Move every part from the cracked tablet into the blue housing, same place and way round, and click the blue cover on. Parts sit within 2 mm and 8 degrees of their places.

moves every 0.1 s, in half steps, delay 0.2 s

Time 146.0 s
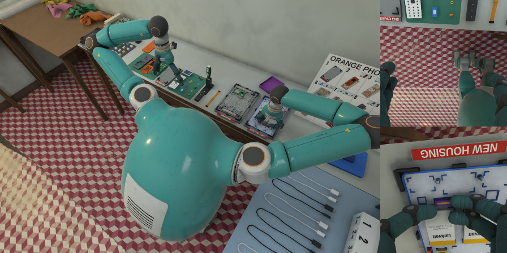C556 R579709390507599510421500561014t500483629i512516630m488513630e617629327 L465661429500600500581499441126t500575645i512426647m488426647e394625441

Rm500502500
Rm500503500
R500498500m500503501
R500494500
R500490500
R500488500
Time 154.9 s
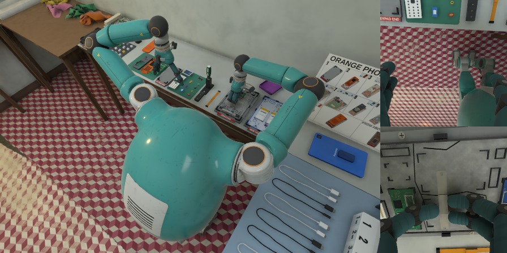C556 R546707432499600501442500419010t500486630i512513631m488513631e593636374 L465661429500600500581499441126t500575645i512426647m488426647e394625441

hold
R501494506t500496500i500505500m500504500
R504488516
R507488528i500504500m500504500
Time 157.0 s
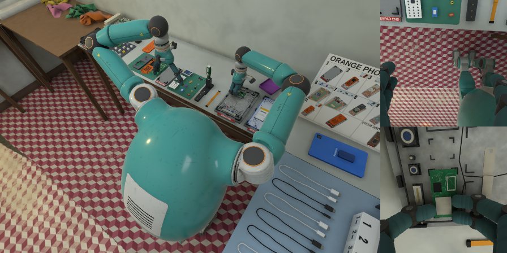C556 R550708446500600500441500419018t500482630i512517631m488517631e585640382 L465661429500600500581499441126t500575645i512426647m488426647e394625441

hold
Rt500507500i500495500m500495500
hold
Ri500495500m500495500
Rt500501499i500499499m500499499
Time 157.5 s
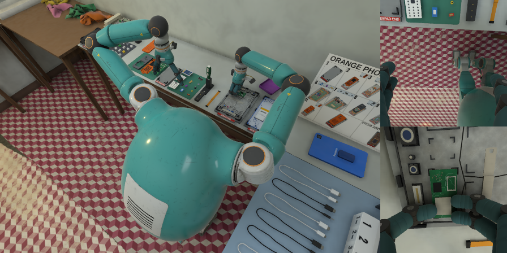C556 R550709446500600500442500419014t500485630i512516631m488516631e585640382 L465661429500600500581499441126t500575645i512426647m488426647e394625441

Rt500503497i500497498m500497498
Rt500505496i500496497m500496497
R499498498
R499494498
R502488499
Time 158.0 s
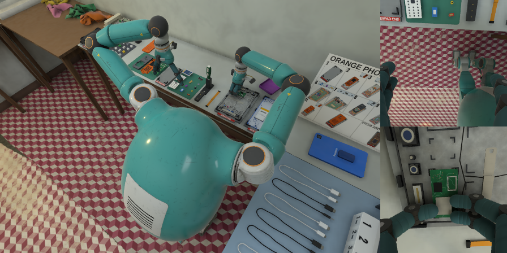C556 R550709446500600500442500419014t500485630i512515631m488515631e585640381 L465661429500600500581499441126t500575645i512426647m488426647e394625441

R504482498
R512482492
R526484480
R546488467e541486466
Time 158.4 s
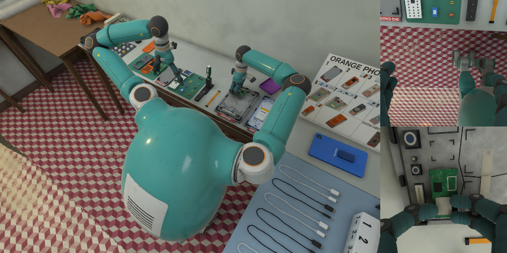C556 R550706446500600500442500419014t500485630i512516631m488515631e586638380 L465661429500600500581499441126t500575645i512426647m488426647e394625441

R564494454e554488452
R577498445e560490442
R585500439e564494432
R584500439e559494430
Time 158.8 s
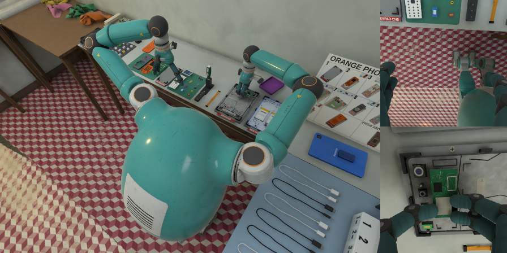C556 R562704438500600500442500419014t500485630i512516631m488515631e597636370 L465661429500600500581499441126t500575645i512426647m488426647e394625441

R577504443e549498433
R562504455e535500446
R545510468e524504463
R528510481
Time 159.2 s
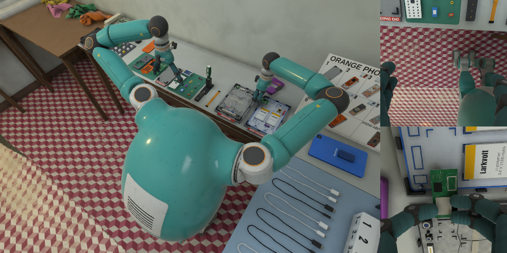C556 R579704425500600500442500419014t500485630i512516631m488515631e608635356 L465661428501600500581499441126t500575645i512426647m488426647e394625441

R513510491
R503510496
R500504500
hold
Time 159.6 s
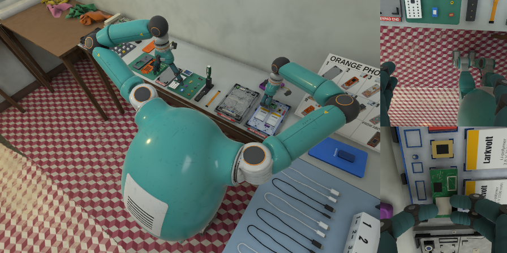C556 R584706421500600500442500419014t500485630i512516631m488515631e610636352 L465661429500600500581499441126t500575645i512426647m488426647e394625441

hold
R499504503499500498500
R499508503
R499510503499500498500
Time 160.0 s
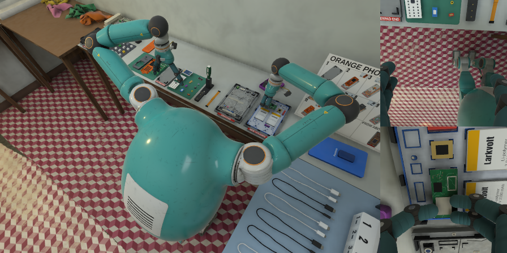C556 R584707421501600500442500419014t500485630i512516631m488515631e610636353 L465661429500600500581499441126t500575645i512426647m488426647e394625441

R500508500
hold
R500502500
hold
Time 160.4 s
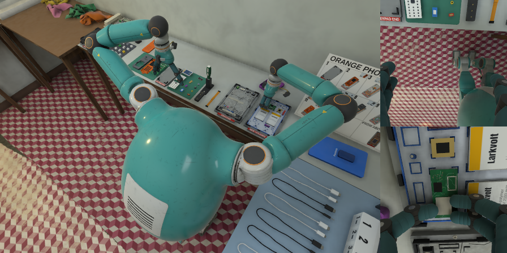C556 R584708422501600499442500419014t500485630i512516631m488516631e610637354 L465661429500600500581499441126t500575645i512426647m488426647e394625441

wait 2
Rt500503498i500498499m500498499
Rt500501500i500499500m500499500
Rt500498500i500502500m500502500
hold
Rt500497500
hold
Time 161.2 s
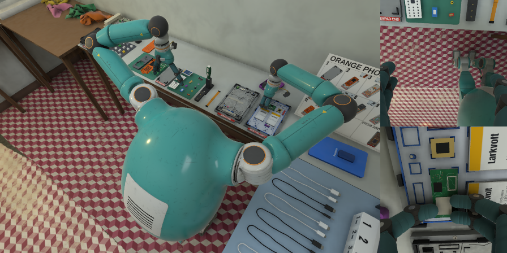C556 R584708422501600499442500419015t500484630i512516631m488516631e610637354 L465661429500600500581499441126t500575645i512426647m488426647e394625441

hold
R502496499
R502490499t500500499
R500486500
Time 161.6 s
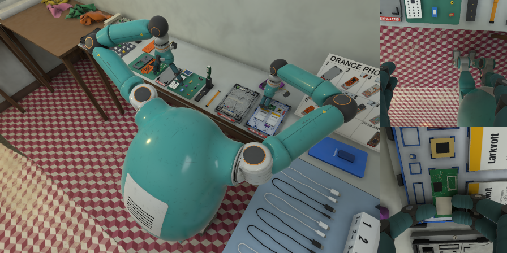C556 R584708422501600499442500419019t500482630i512517631m488517631e610637354 L465661429500600500581499441126t500575645i512426647m488426647e394625441

R498490501
hold
hold
hold
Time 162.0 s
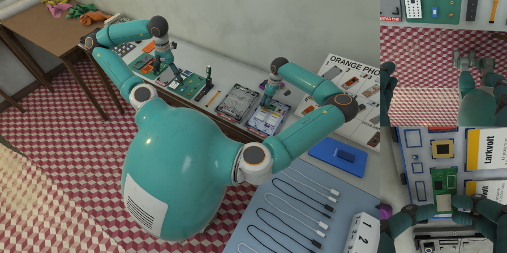C556 R584706422501600500442500419019t500482629i512517631m488517631e610636353 L465661429500600500581499441126t500575645i512426647m488426647e394625441

R495492507t500505500i500494500m500495500
R487486514
R473486527
R462490540t500505497i500495497m500495497
R454494550t500501500i500499499m500499499e464496552
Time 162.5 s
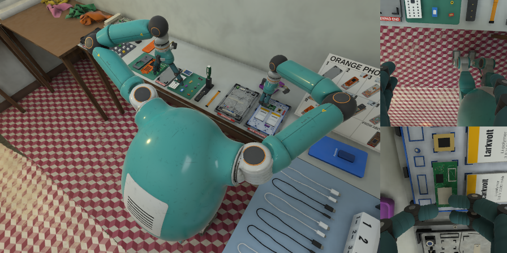C556 R581704425501600500442500419010t500486629i512512631m488513631e608635357 L465661428500600500581500441126t500575645i512426647m488426647e394625441

R448498556t500503498i500496498m500495498e454496559
R445500559501500502500t500499501i500501501m500501501
R445500559t500499501
R448502556
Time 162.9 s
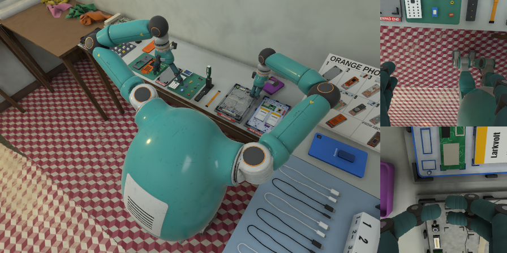C556 R570703437501600499442500419004t500489628i512509629m488510629e598636369 L465661429500600500581500441126t500575645i512426647m488426647e394625441

R454506550
R464510539
R473512527i500501500
R486512516
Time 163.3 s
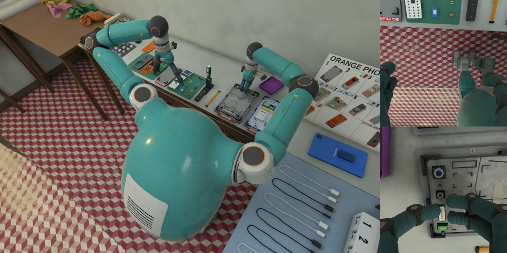C556 R560704448500600499442499419007t500488629i512511630m488512630e588639379 L465661429500600500581500441126t500575645i512426647m488426647e394625441

R493510508
hold
hold
R500502500500502500500
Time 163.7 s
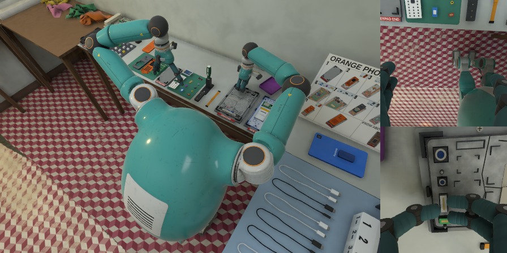C556 R558706450500600499442500419007t500487629i512512630m488512630e585640381 L465661429500600500581499441126t500575645i512426647m488426647e394625441

hold
hold
R500504500501498502500e500494500
R500510500e503498496
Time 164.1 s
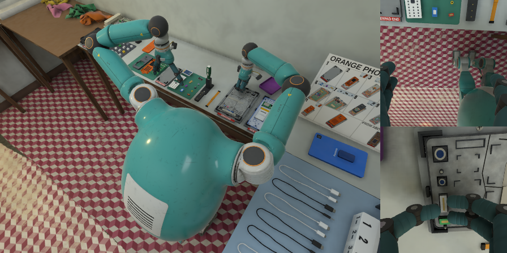C556 R558707450500600499441500419007t500487629i512512630m488512630e585641381 L465661429500600500581499441126t500575645i512426647m488426647e394625441

R499510498
R498508501
R498506501
hold
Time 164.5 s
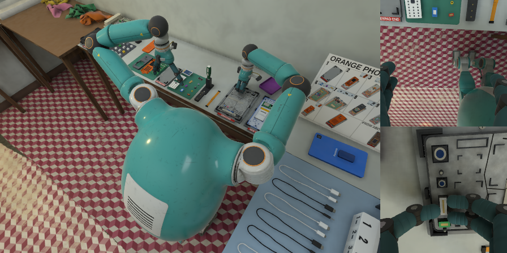C556 R558709450499600500442500419007t500487629i512512630m488512630e585641381 L465661429500600500581499441126t500575645i512426647m488426647e394625441

hold
hold
Rt500505500i500495500m500495500
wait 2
Rt500501499i500499499m500499499
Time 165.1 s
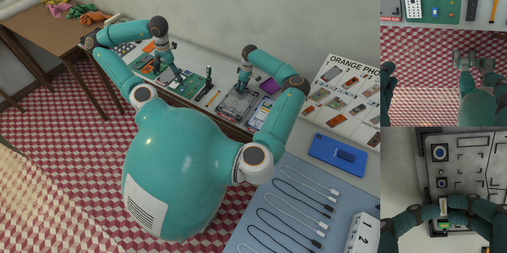C556 R558709450499600500442499419004t500489629i512510631m488510630e585641381 L465661429500600500581499441126t500575645i512426647m488426647e394625441

Rt500503497i500498498m500498498
hold
R500498500i500497498m500497498
R500494500t500504498m500497499
R500488500i500497499
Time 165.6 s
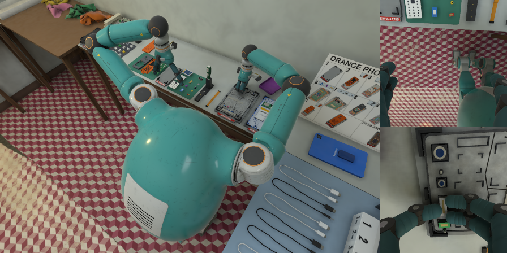C556 R558709450499600500442499419003t500489630i512510631m488510631e585641381 L465661429500600500581499441126t500575645i512426647m488426647e394625441

R502482499
R512482492
R528484481
R546488467
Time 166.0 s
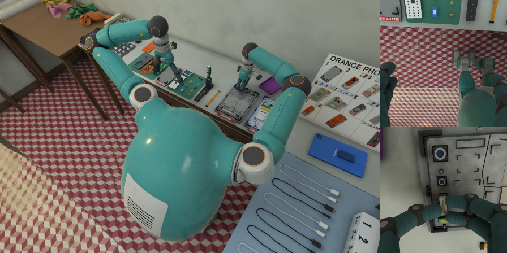C556 R558706449499600500442499419003t500490630i512510631m488510631e586639380 L465661429500600500581499441126t500575645i512426647m488426647e394625441

R562492455e552486453
R577496445e561488440
R585500439e561492435
R584504439
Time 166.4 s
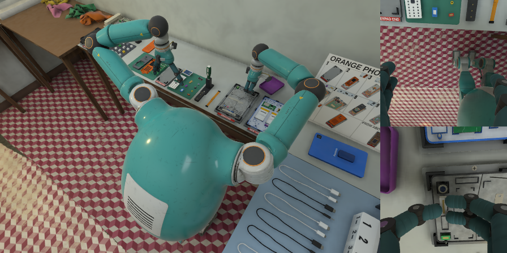C556 R572703440500600500442500419003t500490630i512510631m488510631e597637370 L465661429500600500581499441126t500575645i512426647m488426647e394625441

R576500446
R562504455
R546508467
R528512481
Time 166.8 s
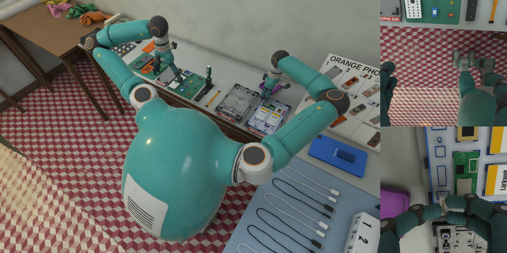C556 R588704428499600500442500419003t500490630i512510631m488510631e608637357 L465661428501600500581499441126t500575645i512426647m488426647e394625441

R513510491499500498500
R505508497
R502504499
hold
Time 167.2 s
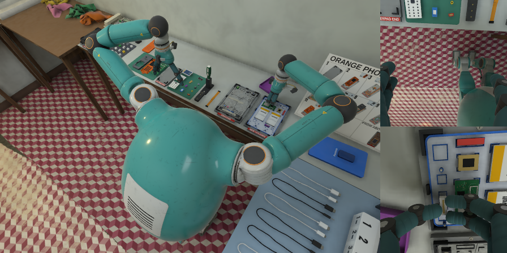C556 R592706425500600500442500419003t500490630i512510631m488510631e610638354 L465661429500600500581499441126t500575645i512426647m488426647e394625441

hold
R500506500
R498510501
R498512501501500502500e500500500
R500510500
